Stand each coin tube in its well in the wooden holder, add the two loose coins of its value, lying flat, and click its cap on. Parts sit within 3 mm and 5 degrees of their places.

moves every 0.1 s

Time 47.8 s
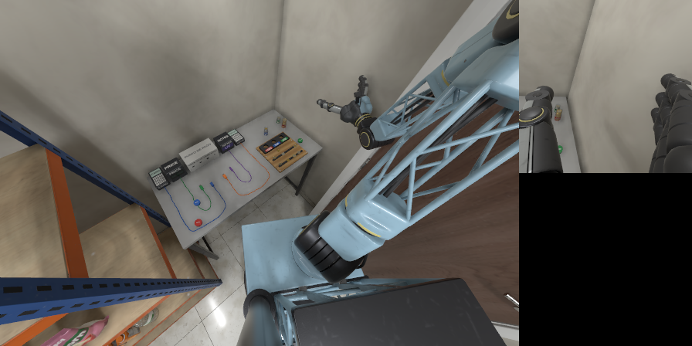C559 R592618425482507598592467519152t500408676i530590678m500590678r470590678e586511307

hold
B503500506
B511500519
R499500501 B520501537
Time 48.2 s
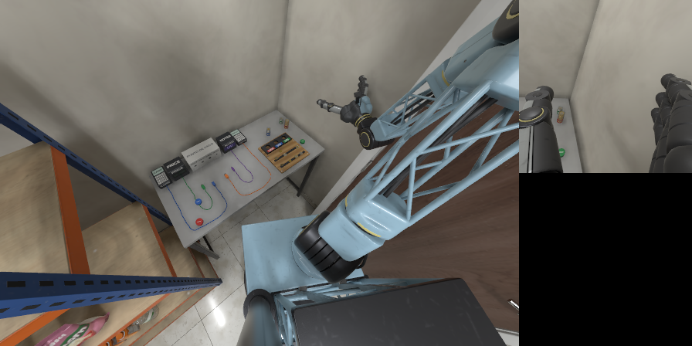C558 R592618426482506598592467519152t500408676i530590678m500590678r470590678e586511307

R497501503 B528501551
B531502557
B529501553
B522501542
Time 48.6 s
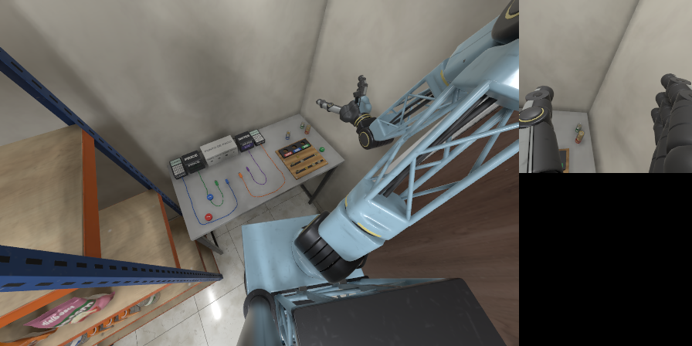C559 R592618426482507598592467519152t500408676i530590678m500590678r470590678e586511307

B513500524
R502499498
R502499498
hold
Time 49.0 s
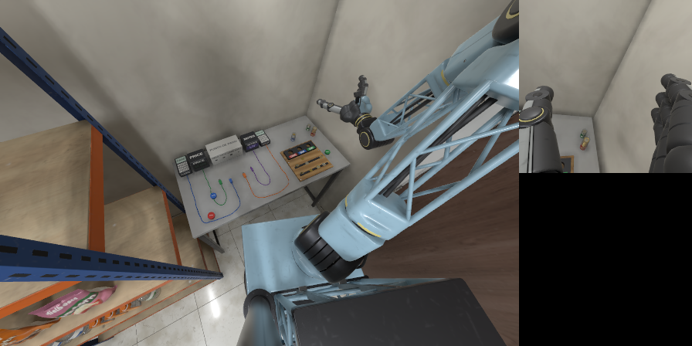C559 R592618426482507598592467519152t500408676i530590678m500590678r470590678e586511308

hold
hold
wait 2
R500498500
R500492500e500492500
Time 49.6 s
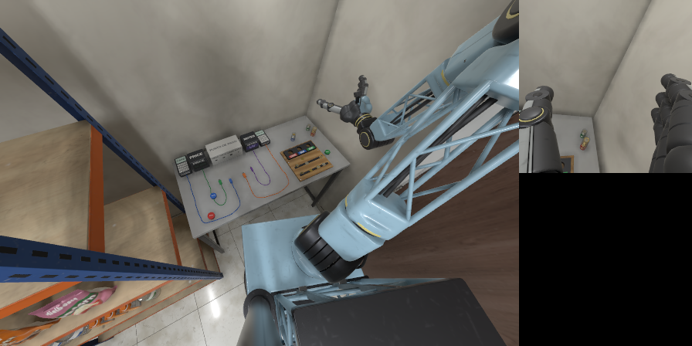C559 R592618425482507598592467519152t500408676i530590678m500590678r470590678e586511307

R500483500e500483500
R500475500e499476499
R500472500e496474496
R500474500e497476497
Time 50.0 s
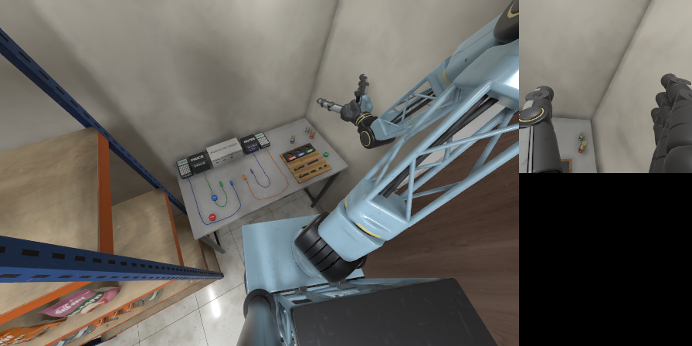C559 R592616425482507598592467519152t500408676i530590678m500590678r470590678e585510306

R499478500e499478499
R500480500e501480501
R500480500e501479501
R500479499e501479501
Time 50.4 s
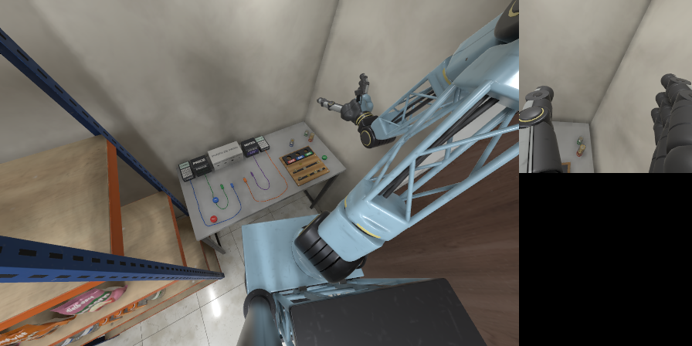C559 R592616425482507598592467519152t500408676i530590678m500590678r470590678e584510306

R500479500e501479501
R500482500e503480503
R500489500e505486505
R500497500e504495503
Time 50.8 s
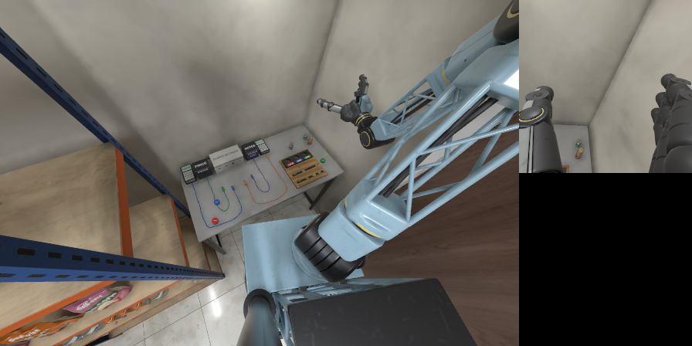C559 R592617425482507598592467519152t500408676i530590678m500590678r470590678e586510307

hold
hold
hold
hold
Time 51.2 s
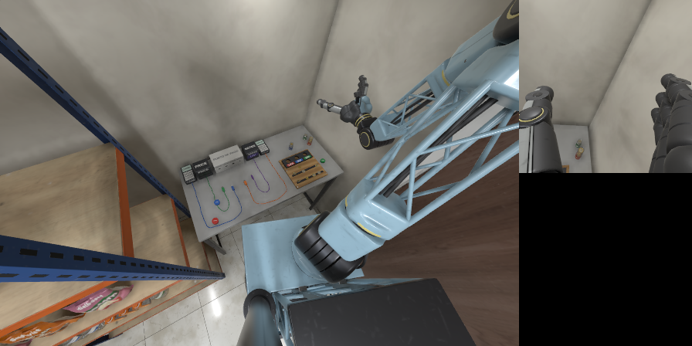C559 R592618425482507598592467519152t500408676i530590678m500590678r470590678e586511307

Ri500501500r500501500
Ri500507497r500507497
Ri500517491r500517491
Ri500524487r500524487
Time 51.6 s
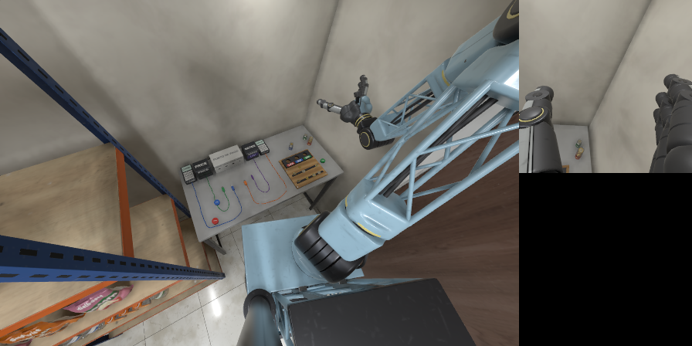C559 R592618425482507598592467519152t500408676i530597675m500590678r470597675e586511307

Ri500522487r500522487
Ri500517488r500517488
hold
Ri500505495r500505495
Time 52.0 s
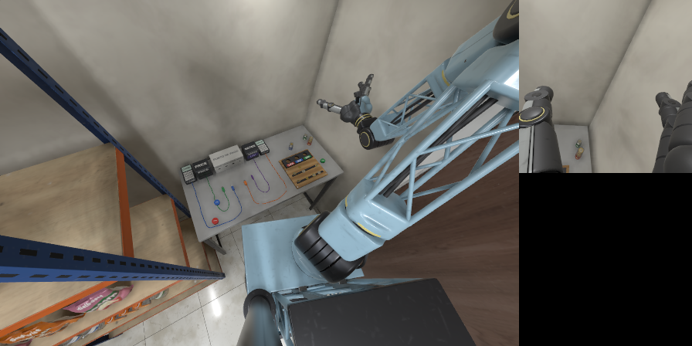C559 R592618425482507598592467519152t500407676i530620661m500590678r470620661e586511307

Ri500505496r500505496
R499502500i500505496r500505496
R498510501i500503497r500503497
R497521502499501500500i500503497r500503497
R495535504495503501500
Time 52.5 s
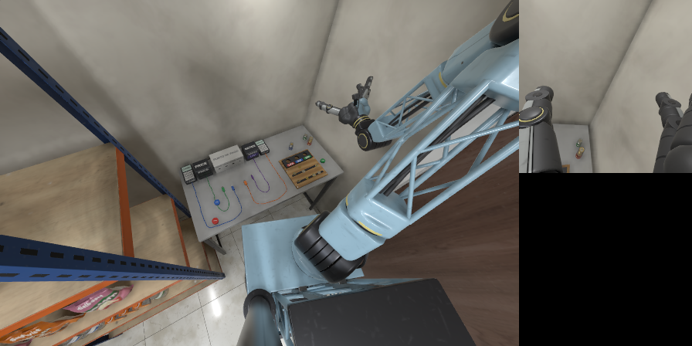C559 R592622426483507598592467519152t500407676i530623658m500590678r470623658e588513310

R493544504490505501500
R490550505484509502500
R490552505479512503500
R489553506475514505500
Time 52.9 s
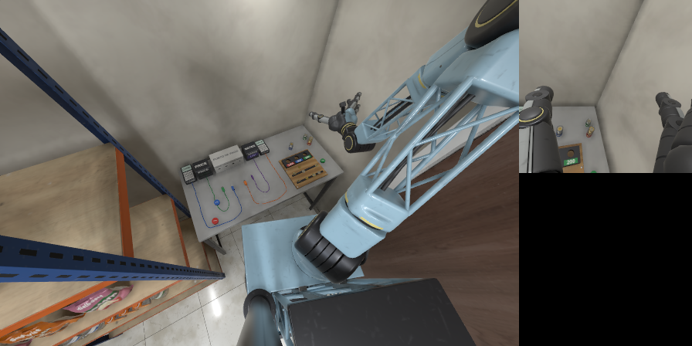C559 R589642428493525596595473514152t500407676i530624657m500590678r470624657e589517319

R490553506474515506500
R491553506473515507500
R491553506472515507500
R491552507473515508500
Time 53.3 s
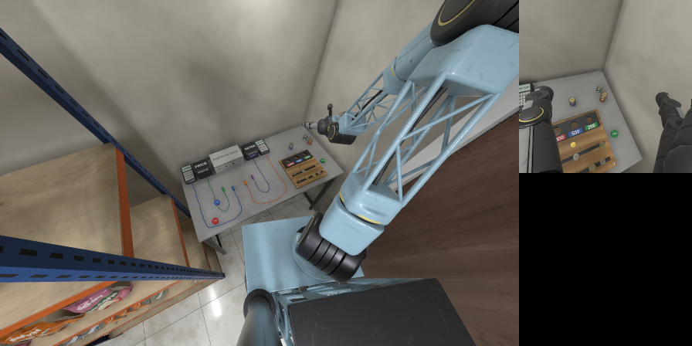C559 R586664430507558581599486502152t500407676i530624657m500590678r470624657e581519328

R490552507474515509500
R491553508476514509500
R491552508479512509500
R492547506485509507500
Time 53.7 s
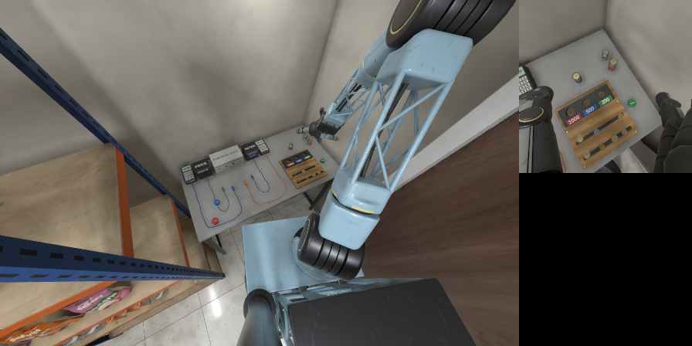C559 R582686433510581557599498486152t500407676i530624657m500590678r470624657e573526343

R494541504490506504500
R496532502
R497524502
R499513501
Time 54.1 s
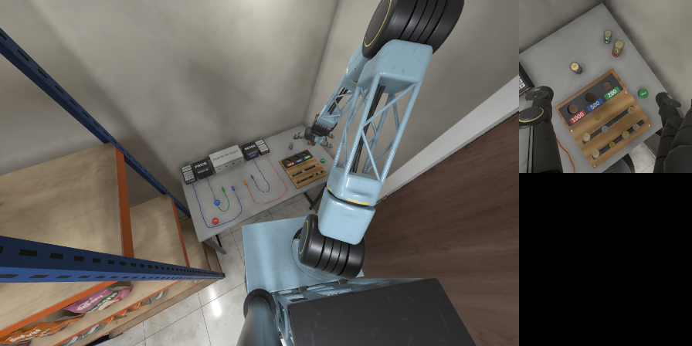C559 R580701434510587549598500480152t500407676i530624657m500590678r470624657e571535354

R500504500500500500500
hold
hold
R500500500
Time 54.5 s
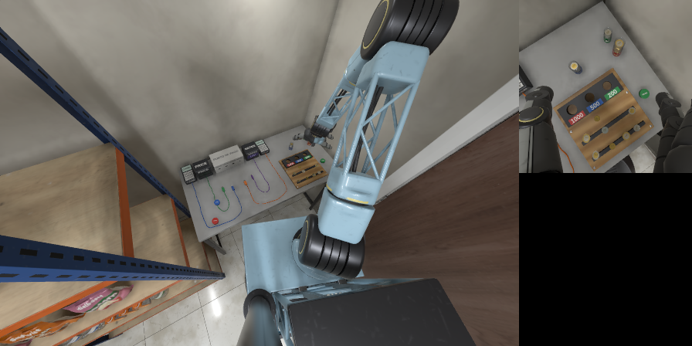C559 R580702434510587549598500480152t500407676i530624657m500590678r470624657e571536355

R501501502t500504500m500496500
R502502504t500507500m500493500
R503504506t500510500m500490500
R503505508t500510500m500490500
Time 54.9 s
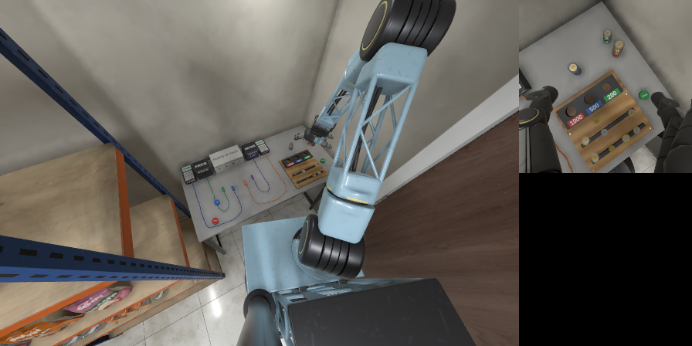C559 R580703436510587549598500480142t500416676i530624657m500581679r470624657e572537356

R504505510500501500500t500510499m500490499
R504506511500503500500t500508499m500490499
R505508512500505500500t500507500m500489500
R505509514500507499500t500506500m500489500
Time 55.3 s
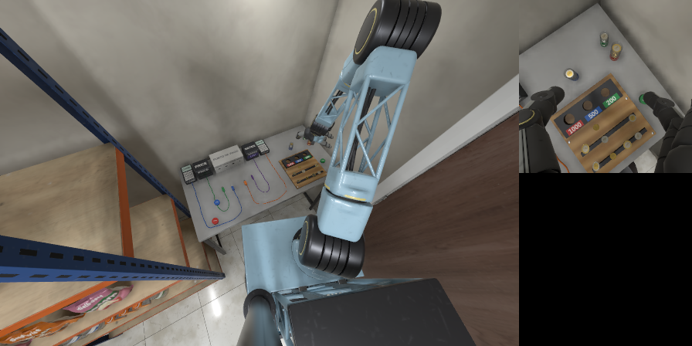C559 R582706441512587548597500476120t500425676i530624657m500568678r470624657e570540359

R506509516500510499500t500507500m500489500
R506510517500512499500t500507500m500489500
R507511517500512499500t500508499m500489500
R507511517500512499500t500508499m500488500
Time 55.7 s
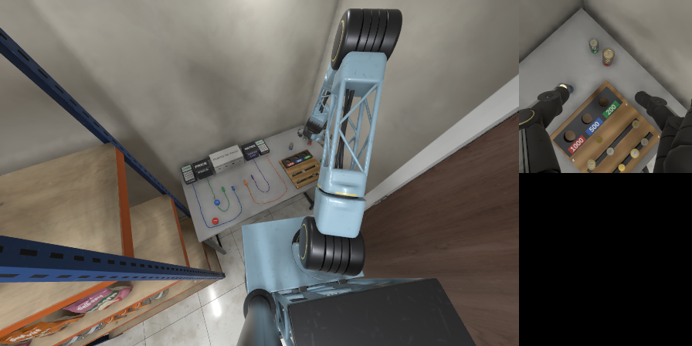C559 R585710447520587546592500461098t500433676i530624657m500555678r470624657e560546366

R507511517500513498500t500509500m500488500
R506511517500514498500t500509500m500488500
R506510518500514498500t500509500m500488500
R507510517500514498500t500510500m500489500
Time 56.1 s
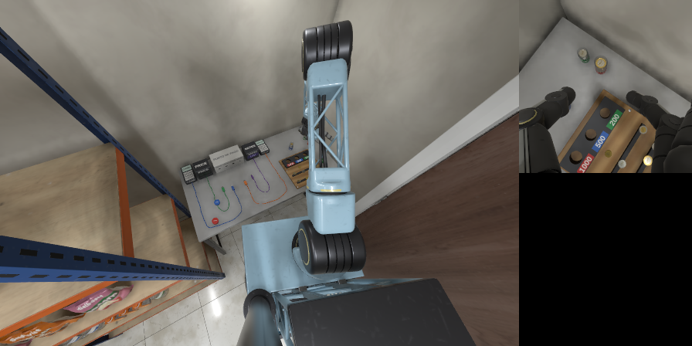C559 R588714453528587541584499446078t500442676i530624657m500543678r470624657e542554373

R507511517500513498500t500509500m500495500
R507511517500513498500t500510500m500495500
R507510517500513499500t500510500
R507510517500512499500t500512500
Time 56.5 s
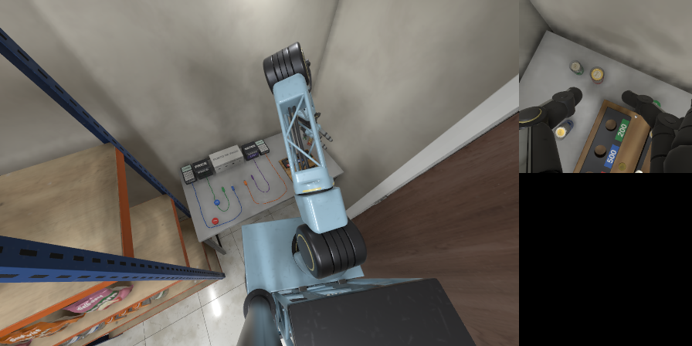C559 R591719461536587534571498430058t500454676i530624657m500535678r470624657e521569379

R506510516500511498500t500503500
R506510515500510498500t500507499i500498502m500488497r500498502e466543507
R505509513500509499500t500501500i500501500m500499500r500501500e476537505
R506508512500507499500t500505500m500502500
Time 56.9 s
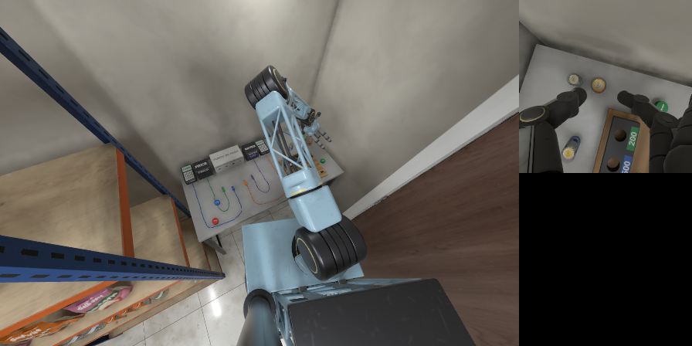C559 R593723467541586529561497421047t500459676i530625657m500530677r470625657e507586382

R505508510500505499500t500503500m500500501
R504507510501504499500t500504500m500503501
R504506508
R503507506
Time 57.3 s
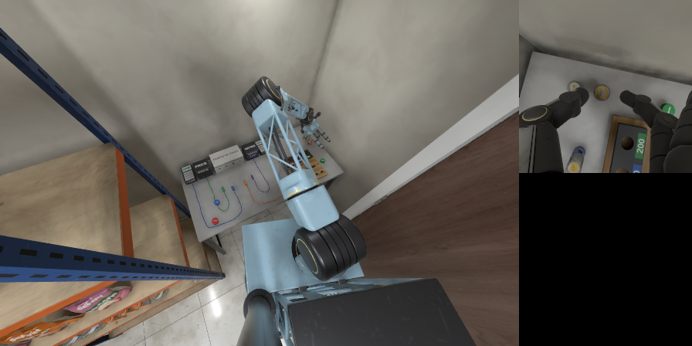C559 R595726471543586527557497418047t500463676i530624658m500533678r470624658e503596383

R503505505m500502500
R502505504
R502505503
R501504501
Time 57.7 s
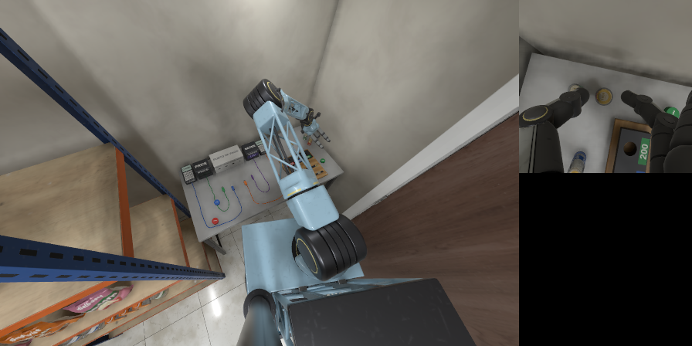C559 R596728472544586527557497418048t500463676i530624658m500534678r470624658e504599384

R500502500
R500500500500500500500
hold
hold
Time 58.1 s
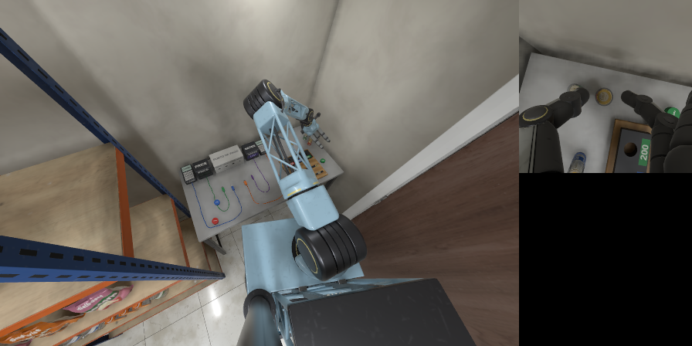C559 R596728472544586527557497418048t500463676i530624658m500535678r470624658e504599385

R500507500
R499513501
R499519501
R499519501
